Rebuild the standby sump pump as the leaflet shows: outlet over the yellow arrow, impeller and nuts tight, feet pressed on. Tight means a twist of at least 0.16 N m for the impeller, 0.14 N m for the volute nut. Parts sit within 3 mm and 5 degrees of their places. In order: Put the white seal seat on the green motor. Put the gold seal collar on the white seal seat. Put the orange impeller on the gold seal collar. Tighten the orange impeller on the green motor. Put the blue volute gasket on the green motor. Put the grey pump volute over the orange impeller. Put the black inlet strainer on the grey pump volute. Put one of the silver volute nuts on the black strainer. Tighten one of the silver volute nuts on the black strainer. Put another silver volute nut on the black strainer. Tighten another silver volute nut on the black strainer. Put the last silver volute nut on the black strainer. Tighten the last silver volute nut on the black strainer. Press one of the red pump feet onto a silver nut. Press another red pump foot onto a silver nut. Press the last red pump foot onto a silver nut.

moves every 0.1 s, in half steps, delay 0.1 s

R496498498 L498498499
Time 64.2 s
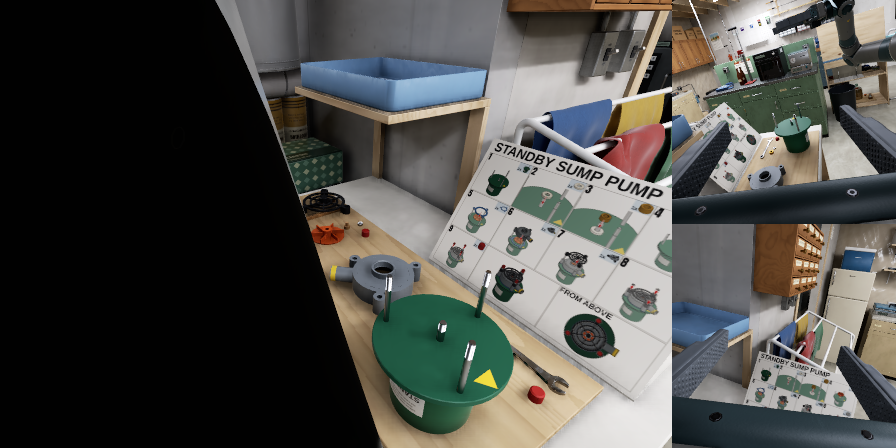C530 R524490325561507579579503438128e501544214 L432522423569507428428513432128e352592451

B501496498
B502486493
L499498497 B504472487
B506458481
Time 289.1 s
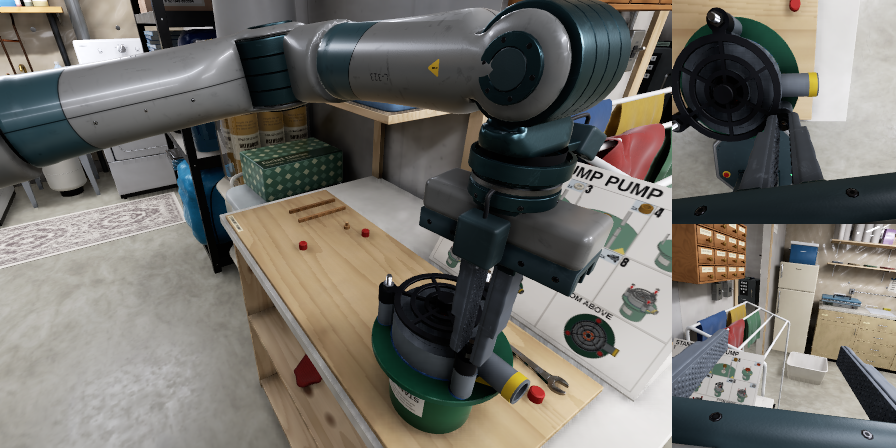C530 R562490259574507567567503426128e521543154 L534575310500600500547500412012e480515376

L499498502500646500500
L499498502500646500500
L500498500500646500500
L500498500500644500500
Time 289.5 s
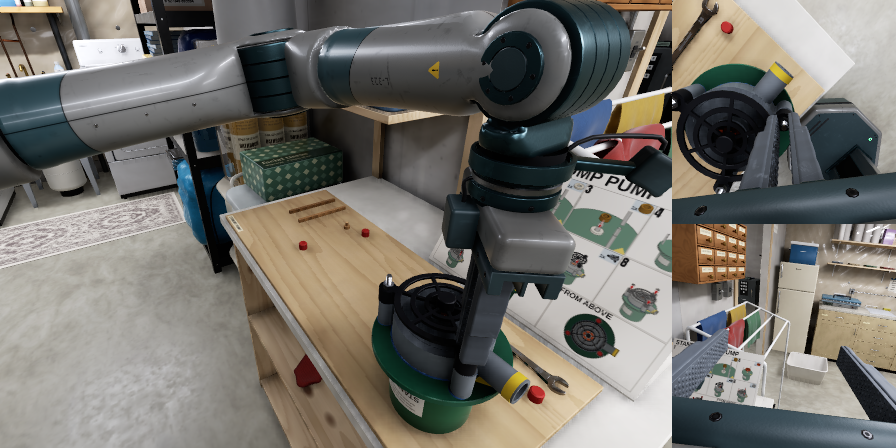C530 R562490259574507567567503426128e521543154 L534575310500600500467500406012e481517376

L500498500500644500500
L500498500500646500500
L500498500500646500500
L500498500500646500500
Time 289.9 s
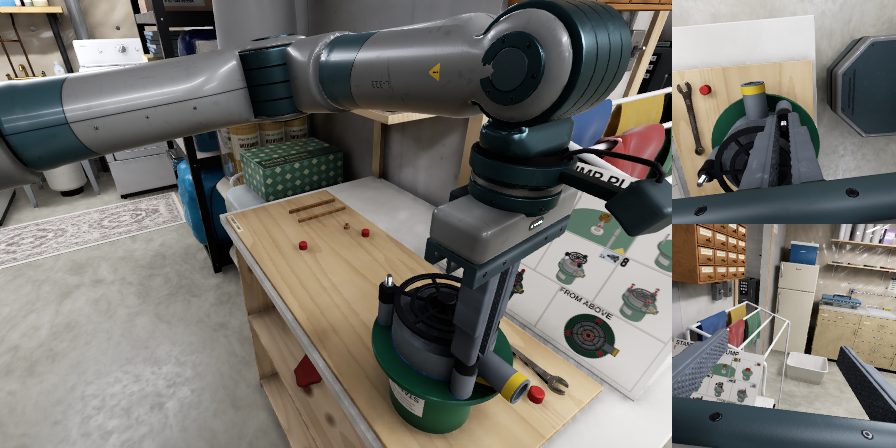C530 R562490259574507567567503426128e521543154 L534575310500600500408500461012e481518375

L498498499500646500500
L498498499500646500500
L498498499500646500500
L498498499500646500500
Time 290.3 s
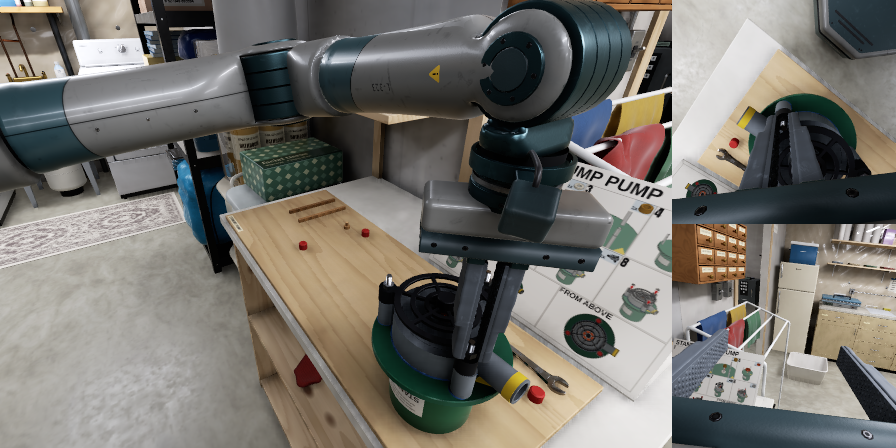C530 R562490259574507567567503426128e521543154 L534575310500600500409500542012e481520375

L498498499500646500500
L498498499500646500500
L498498499500646500500
L496498499500646500500
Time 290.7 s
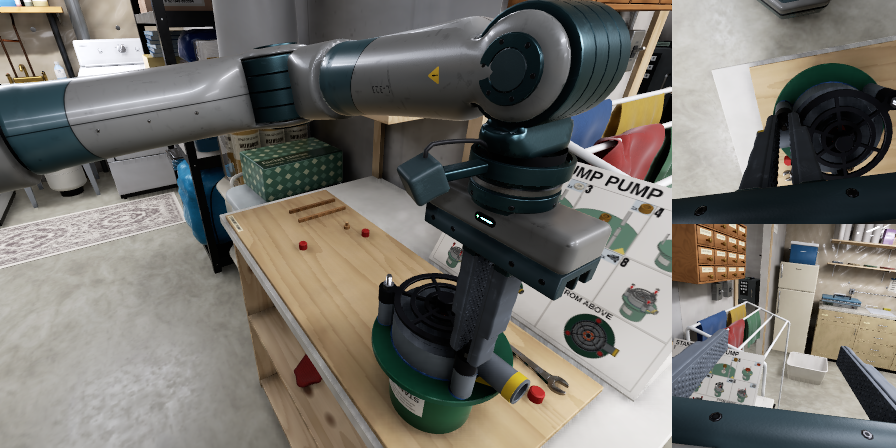C530 R562490259574507567567503426128e521543154 L534575310500600500470500595012e481521375

L496498499500644500500
L496498499500638500500
L496498499500600500500
hold
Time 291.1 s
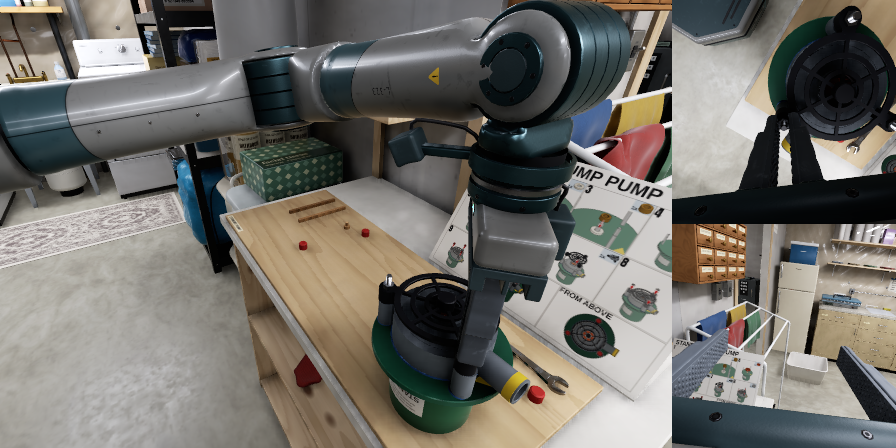C530 R562490260574507567567503426128e521543154 L534575310500600500548500588012e481521375

hold
hold
hold
hold
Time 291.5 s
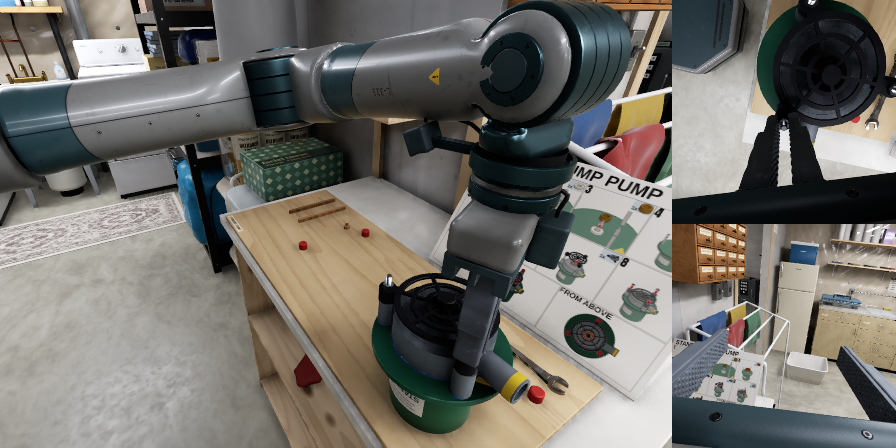C530 R562490260574507567567503426128e521543154 L534575310500600500560500580012e481521375

L496498499501472498511
L496496499501442498500
L496496499501404498500
L498496499500378500500
L499498502498362499500
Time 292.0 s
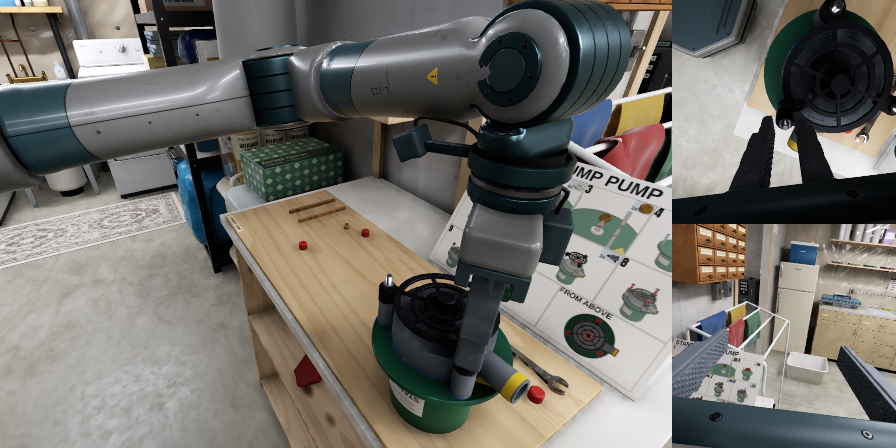C530 R562490259574507567567503426128e521543154 L534575310501600501530499595023e481521375

L499498502498356499500
L498498501498354499500
L498498501500354500500
L498498499500354500500
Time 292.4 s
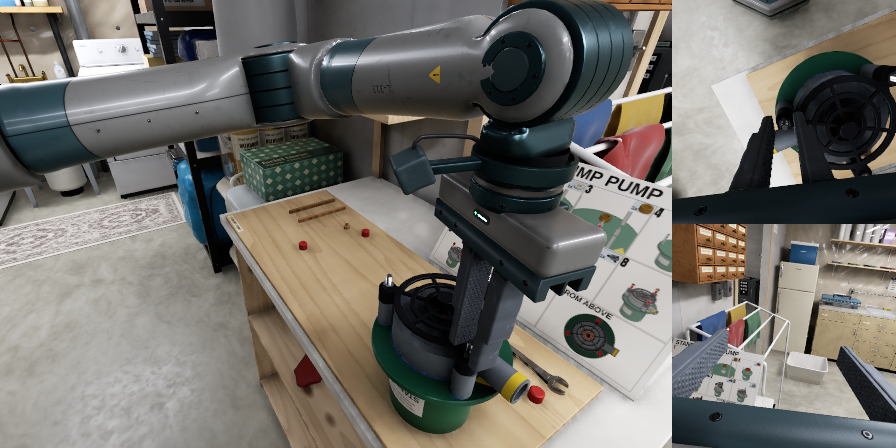C530 R562490259574507567567503426128e521543154 L535575310500600500451500587023e481520375

L498498499501354498500e501500496
L498498499499354498500
L498498501499354498500
L497496503499354498500
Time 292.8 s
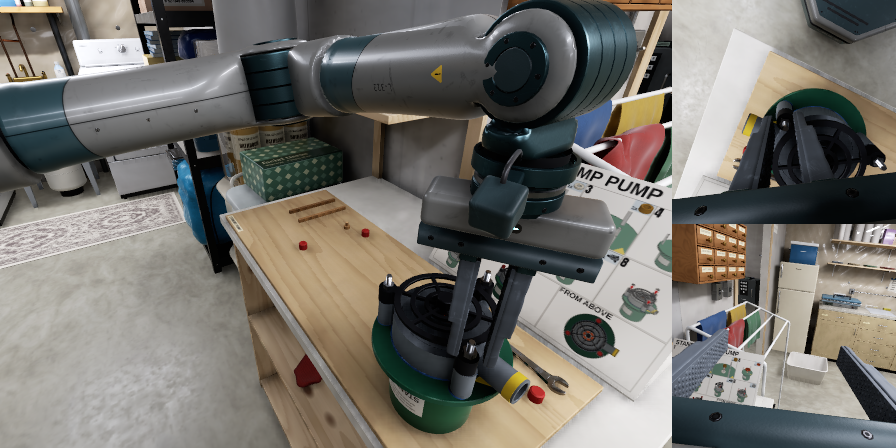C530 R562490259574507567567503426128e521543154 L535575310500600501403500522023e481519375

L497496503500356500500
L498498501500356500500
L498498501500354500500
L498498501501354498500
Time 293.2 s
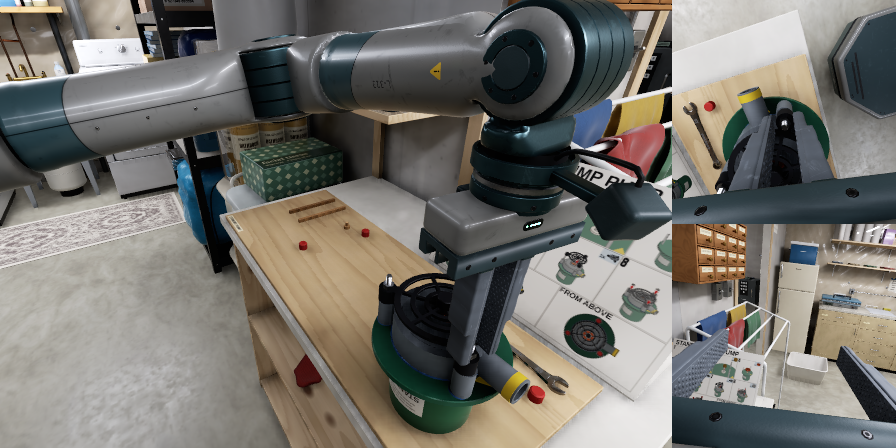C530 R562490259574507567567503426128e521543154 L535575310500600501417500444023e481518375

L497498503499354498500
L495498503499354498500
L496498501499354498500
L496498501500354500500
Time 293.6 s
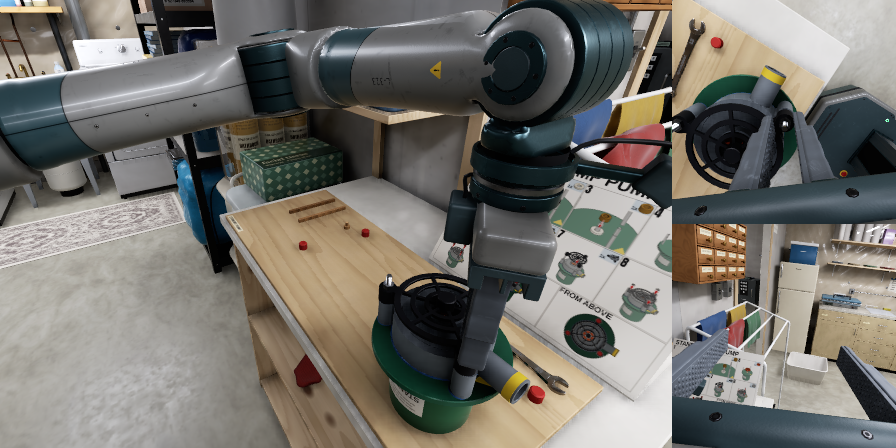C530 R562490259574507567567503426128e521543154 L535575310500600500486500401023e480516376

L496498501500354500500
L496498501500354500500
L496498501501354498500
L496498501501354498500
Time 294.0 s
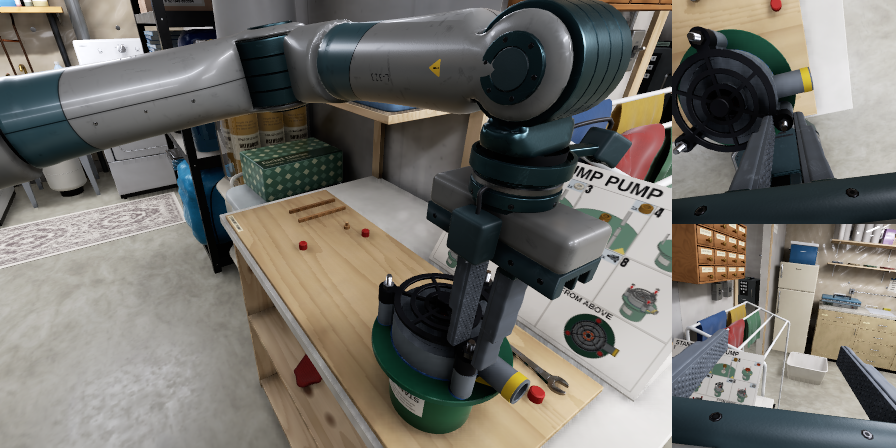C530 R562490259574507567567503426128e521543154 L535575310500600501564500423023e480513375

L496500501501362498500
L496500499498400499500e500500500
L496500499498444499477
hold
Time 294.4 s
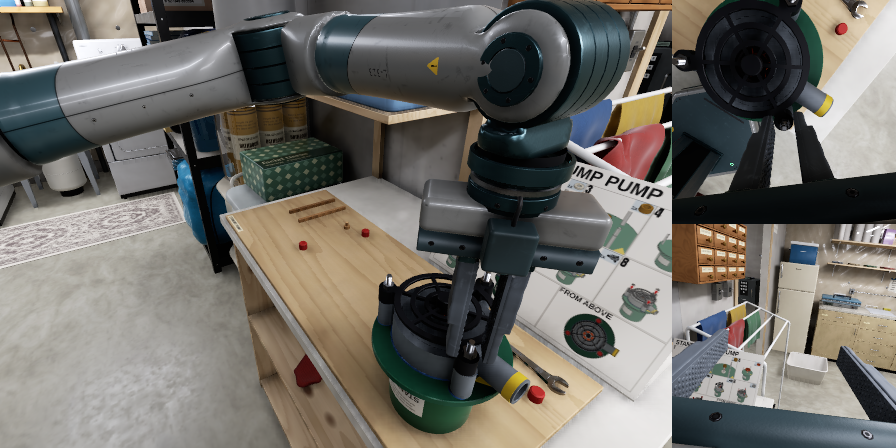C530 R562490259574507567567503426128e521543154 L534575310500600501599500484023e480512376

L498498501500500500500
L498498501500518500500
L498498501500540500500
L498498501500576500500
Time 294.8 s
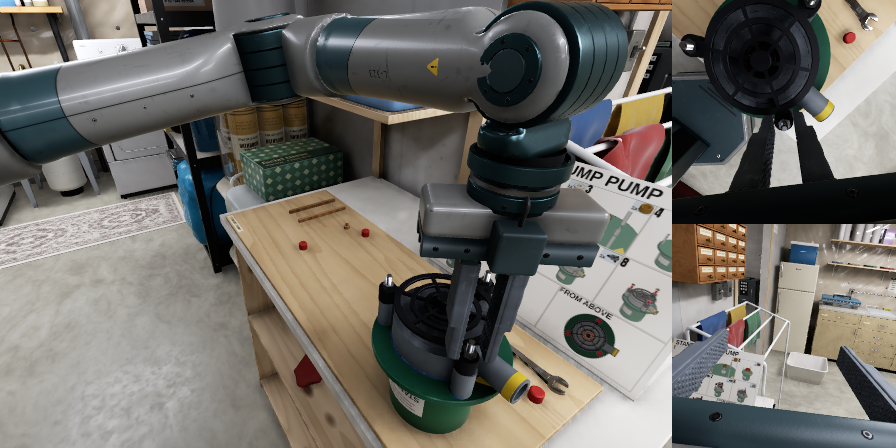C530 R562490259574507567567503426128e521543154 L534575310500600500599500483021e480512376

L498498501500610500500
L498498501502632501500
L498498501502642501500
L498498501502644501500
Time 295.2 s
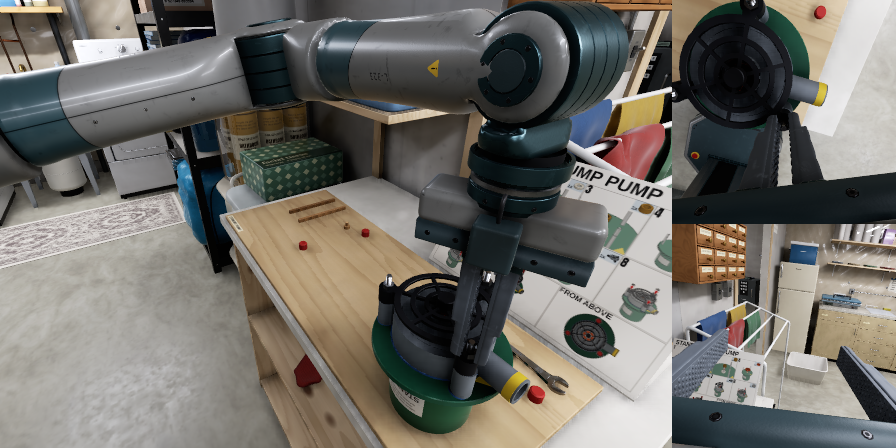C530 R562490259574507567567503426128e521543154 L534576310500600500572500430012e480514376

L498498501500646500500
L499498502500646500500
L499498502500646500500
L499498502500646500500
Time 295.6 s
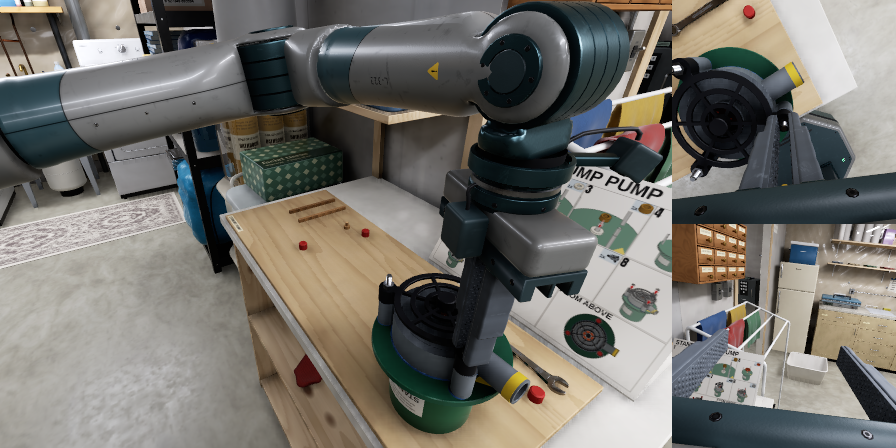C530 R562490259574507567567503426128e521543154 L535576310500600500497500400012e481516376

L500498500500644500500
L500498500502644501500
L500498500502644501500
L500498500502646501500
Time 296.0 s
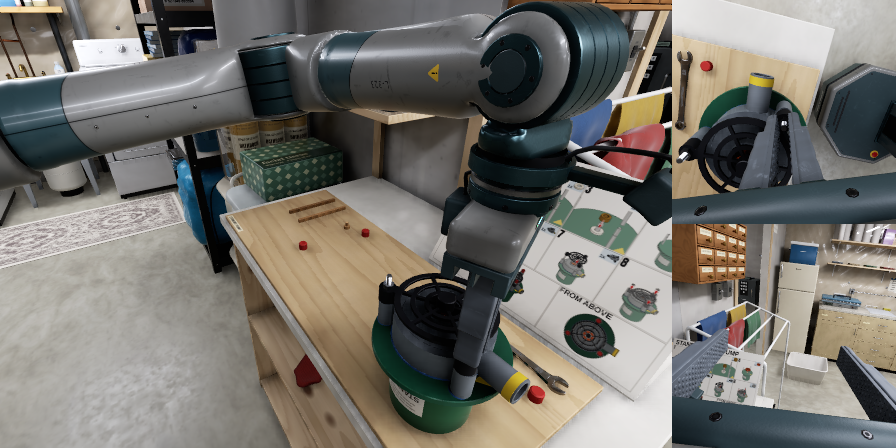C530 R562490259574507567567503426128e521543154 L535576310500600500424500434012e481518375

L500498500500646500500
L498498499500646500500
L498498499500646500500
L498498499500646500500
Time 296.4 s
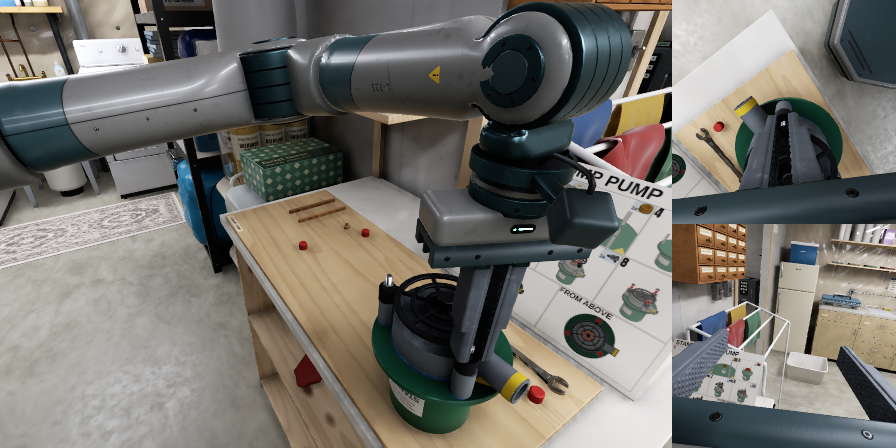C530 R562490259574507567567503426128e521543154 L534576310500600501401500512012e481519375

L498498499500638500500
L498498499500600500500
hold
L498498499500520500500
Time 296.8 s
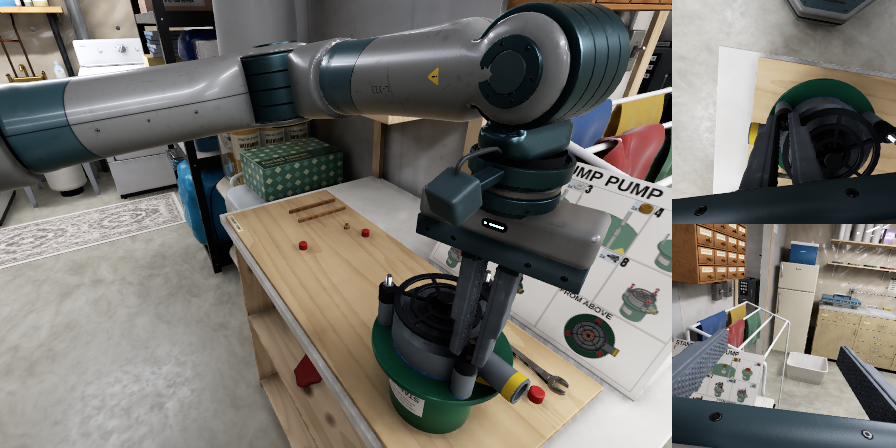C530 R562490260574507567567503426128e521543154 L534576310500600501432500574012e481520375

hold
hold
hold
L499496498500476500511
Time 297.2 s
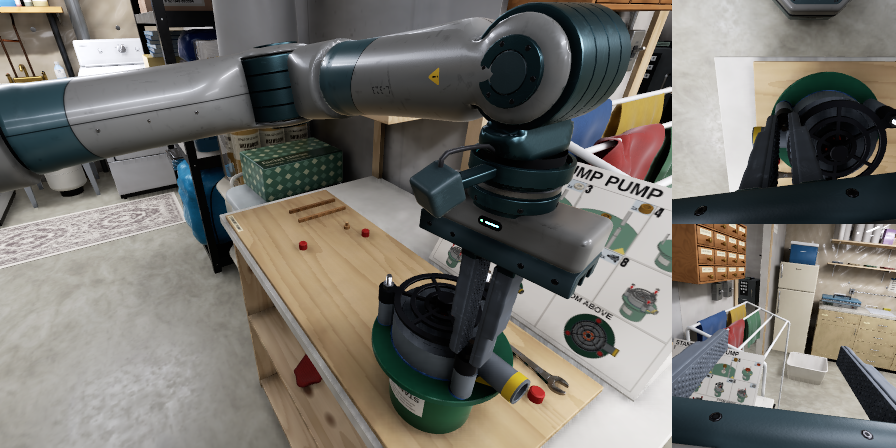C530 R562490259574507567567503426128e521543154 L534576310500600501436500577012e481520375

L499496498501448498500
L498496499501410498500
L498496501501382498500
L497498503498364499500
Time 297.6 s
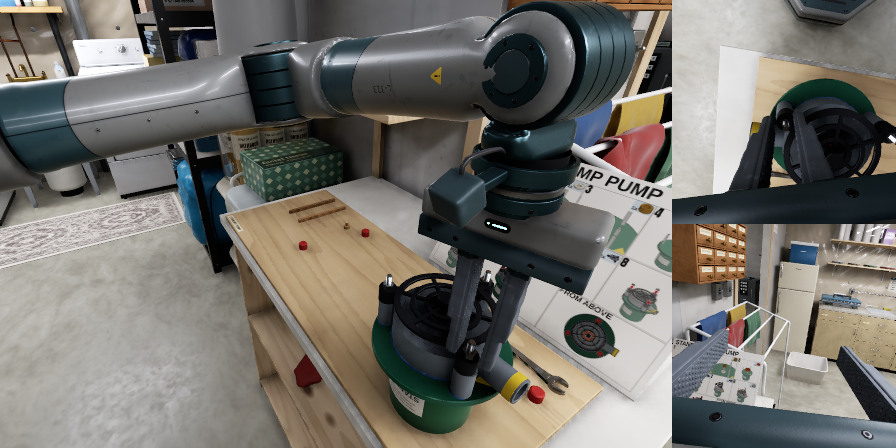C530 R563490259574507567567503426128e521543154 L535575310500600501415500553023e481519375

L498500501498364499500
L498500501498400499500
L498500501500444500477
L498498501
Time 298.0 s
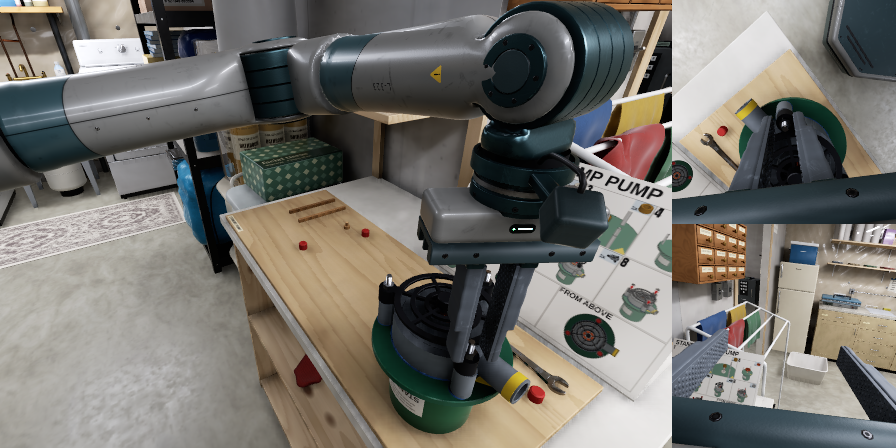C530 R562490259574507567567503426128e521543154 L535576310500600500401500487021e481518375

L499498502501502498500
L499498502501538498500
L499498502500570500500
L499498502500568500500
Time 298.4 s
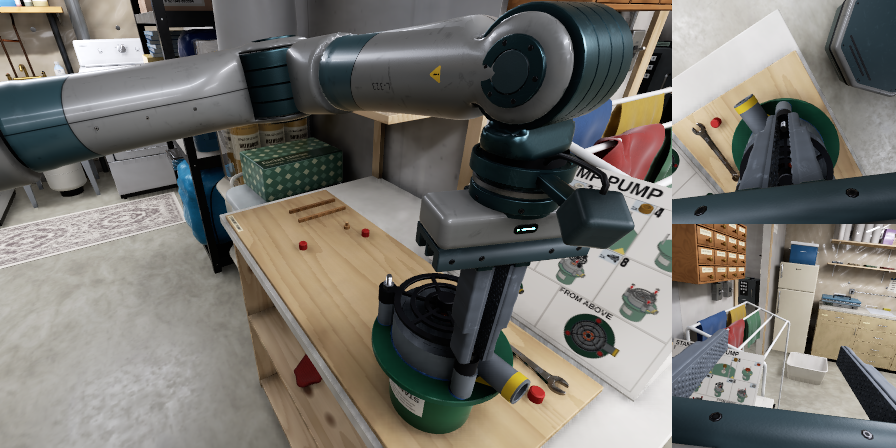C530 R562490259574507567567503426128e521543154 L535576310500600501400500492012e481518375

L500498500500544500500
hold
hold
hold
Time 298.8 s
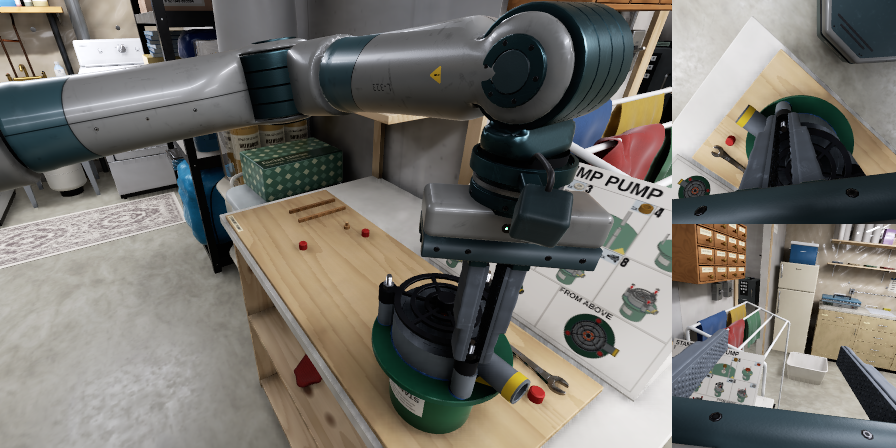C530 R562490260574507567567503426128e521543154 L534576310500600501401499517012e481519375

hold
L500498500501532498500
L500498500501566498500
L500498500501604498500
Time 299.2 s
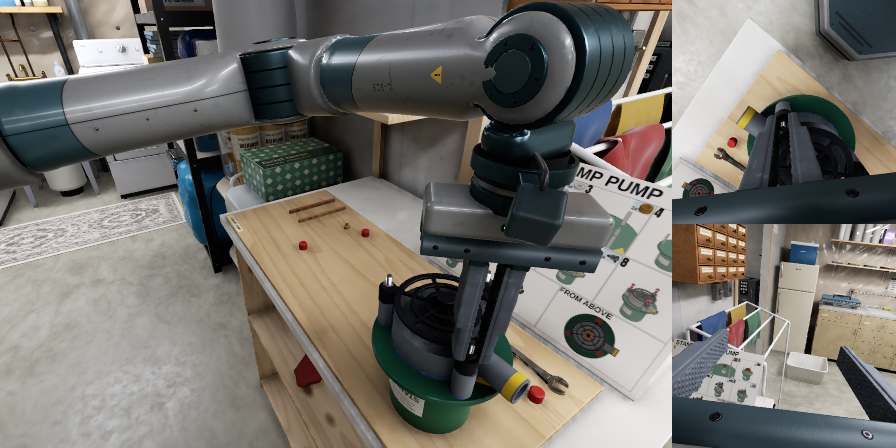C530 R562490259574507567567503426128e521543154 L534576310500600501405499530012e481519375

L498498499500624500500
L498498499500616500500
L498498499500596500500
L498498499500572500500
